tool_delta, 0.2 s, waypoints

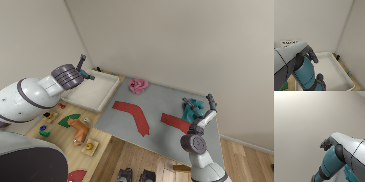R 357 468 315, -8 -2 100, 99 -11 8, 119, tips 21 -14 152, 30 130 154, 6 130 155. L -321 427 463, 23 80 56, 92 0 -38, 25, tips 24 -27 134, 25 -90 135, 8 -54 93. Base. Camera 1501, 0 78 62, 100 0 0

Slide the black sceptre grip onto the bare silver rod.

R500500500t500500500i500500500 L505487518500499500501t500501500i500500500m500501500 B500500500
